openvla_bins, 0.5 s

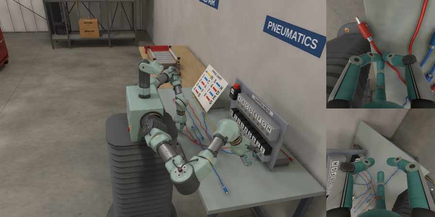R 402 231 1151, 57 62 54, -79 59 17, 32, tips 0 -24 147, 21 12 146, -21 12 147. L 120 163 1824, -4 85 52, 78 -30 55, 1, tips 0 12 144, 5 -3 142, -6 -3 142. Base. Camera 1112, 4 -85 -52

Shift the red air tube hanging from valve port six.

128 128 128 128 128 128 57 128 128 128 128 128 128 128 128 128 127 122 126 128 128 128 40 128 144 133 146 118 135 109 117 136 128 128 128
